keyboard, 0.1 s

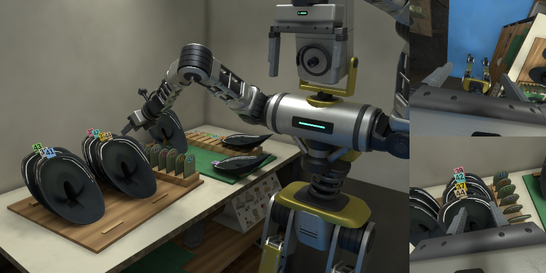R -274 397 1275, -65 63 43, 55 0 83, 52. L 184 97 672, 0 100 0, -78 0 63, 110. Base. Camera 628, 0 31 95, 100 -1 0

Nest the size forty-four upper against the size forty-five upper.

R> a13 s4 j1
